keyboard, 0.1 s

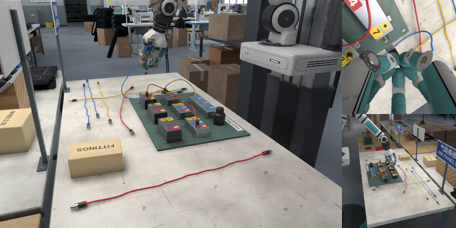R -103 250 1159, -35 93 9, -38 -23 90, 7, tips 0 -12 147, 11 -4 147, 7 9 147, -7 9 147, -12 -4 148. Base. Camera 437, 0 39 92, 100 0 0

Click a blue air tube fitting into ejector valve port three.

> d25 f8 w1 i2 q5 l2 x7
